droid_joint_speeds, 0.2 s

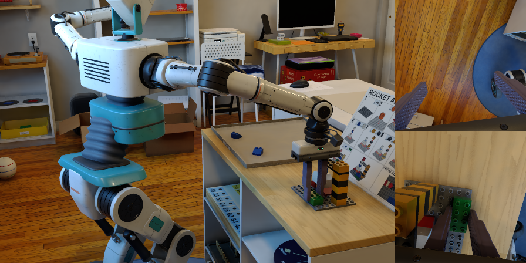R joints 63 110 -87 83 -77 69 -92, 211 -690 29, 1 0 -100, -89 45 -1, 31. L joints -9 110 17 93 110 -96 9, 382 505 238, 0 0 -100, 0 -100 0, 128. Torso joints 244. Base. Camera -853 -1387 640, 63 71 -32, 74 -67 -3

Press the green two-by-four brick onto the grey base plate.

[-0.01, -0.03, -0.05, -0.02, 0.02, -0.07, -0.01, 1.00, 0.00, 0.00, 0.00, 0.00, 0.00, 0.00, 0.00, 0.00, -0.001, 0.000, 0.000, 0.00]
